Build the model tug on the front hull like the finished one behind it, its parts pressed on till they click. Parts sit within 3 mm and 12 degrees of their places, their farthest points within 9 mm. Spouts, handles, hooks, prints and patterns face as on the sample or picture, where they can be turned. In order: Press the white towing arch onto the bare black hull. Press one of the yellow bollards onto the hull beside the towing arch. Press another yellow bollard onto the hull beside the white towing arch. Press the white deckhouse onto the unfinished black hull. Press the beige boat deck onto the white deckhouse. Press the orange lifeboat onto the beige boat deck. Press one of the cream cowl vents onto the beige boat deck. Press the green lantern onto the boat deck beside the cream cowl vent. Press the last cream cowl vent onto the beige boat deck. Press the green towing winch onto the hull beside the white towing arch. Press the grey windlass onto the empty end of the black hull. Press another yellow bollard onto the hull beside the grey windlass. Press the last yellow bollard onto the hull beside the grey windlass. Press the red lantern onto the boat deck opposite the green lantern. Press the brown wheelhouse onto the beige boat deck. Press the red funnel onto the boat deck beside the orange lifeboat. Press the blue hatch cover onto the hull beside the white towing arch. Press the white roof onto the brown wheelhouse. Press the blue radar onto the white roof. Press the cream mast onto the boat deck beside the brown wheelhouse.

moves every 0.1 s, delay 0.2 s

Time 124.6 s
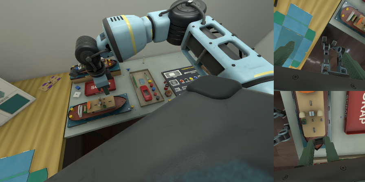C555 R464594317501600499459501591024e538526334 L399530253500600500584500554110e398479177 E468554

B492502473
B497501489
hold
hold
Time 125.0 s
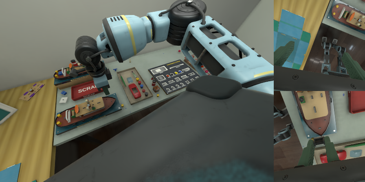C555 R464594317501600499459501591024e537526334 L399530253500600500584500554110e398479177 E468554

hold
hold
hold
hold
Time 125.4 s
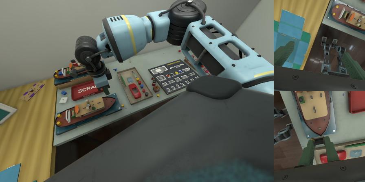C555 R464594317501600499459501591024e537526334 L399530253500600500584500554110e398479177 E468554

hold
R500510500
R500521501
R500531501
R500535501500501500500
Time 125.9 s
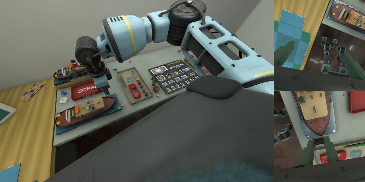C555 R464598317501600499459501591024e537528334 L399530253500600500584500554110e398479177 E468554

R500531501
R500522500
R500512500
R500503500
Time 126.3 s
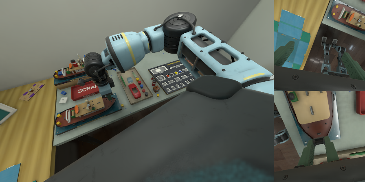C555 R464612317502600499460501591024e536535335 L399530253500600500584500554110e398479176 E468554

hold
hold
R500506499499501501500
R500511499498501502500
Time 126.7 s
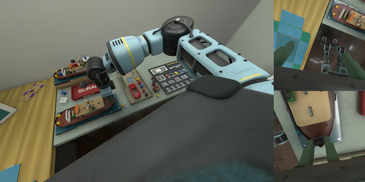C555 R464613317501600499459501591024e536536335 L399530253500600500584500554110e398479177 E468554

R501512499498501502500
R500508500
R500507500
R500508500
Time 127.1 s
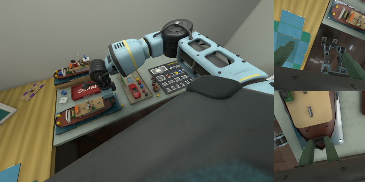C555 R464617317499600497461502592024e537539335 L399530253500600500584500554110e398479176 E468554

R501508500
R501510500
R501511500
hold
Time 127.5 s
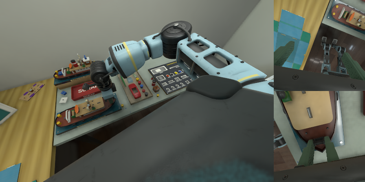C555 R464618317499600498461501592024e536539335 L399530253500600500584500554110e398479177 E468554

hold
R501505500
R501501499
R501499499
R501499499499500500510
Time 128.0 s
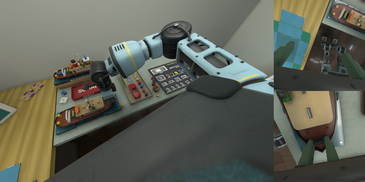C555 R464618317499600498461501592024e536539335 L399530253500600500584500554110e398479177 E468554

R501499499499500500506
Re500497500
R500500500
R499499500
